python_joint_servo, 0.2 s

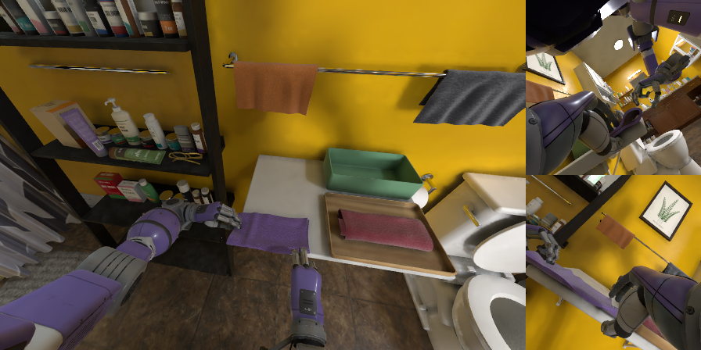R joints 45 36 -94 121 -66 -91 95, 351 -51 30, 69 0 -72, 72 1 69, 44, tips 15 17 124, 24 76 125, 6 77 125, -10 40 66. L joints 54 24 -15 39 121 -101 -115, 450 150 6, 0 -85 -53, 0 53 -85, 17, tips 15 -32 124, 24 -64 125, 7 -62 126, -10 -40 66. Torso joints 411. Base. Head 9 45. Camera 174 13 534, 70 11 -70, 16 -99 0
right.servo_j([0.779, 0.624, -1.648, 2.117, -1.161, -1.590, 1.664])
right.gripper.move(0.044)
right.move_thumb(0.015, 0.017, 0.124)
right.move_index(0.024, 0.076, 0.125)
right.move_middle(0.006, 0.077, 0.125)
right.move_ring(-0.010, 0.040, 0.066)
left.servo_j([0.943, 0.416, -0.270, 0.685, 2.118, -1.767, -2.005])
left.gripper.move(0.017)
left.move_thumb(0.015, -0.032, 0.124)
left.move_index(0.024, -0.064, 0.125)
left.move_middle(0.007, -0.062, 0.126)
left.move_ring(-0.010, -0.040, 0.066)
torso.move(0.411)
base.move(0.000, 0.000, 0.000)
head.move(0.161, 0.779)

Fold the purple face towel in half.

left.servo_j([0.933, 0.422, -0.265, 0.709, 2.122, -1.762, -1.990])
left.gripper.move(0.009)
left.move_thumb(0.015, -0.035, 0.124)
left.move_index(0.024, -0.060, 0.125)
left.move_middle(0.007, -0.055, 0.125)
left.move_ring(-0.010, -0.040, 0.065)
head.move(0.163, 0.779)
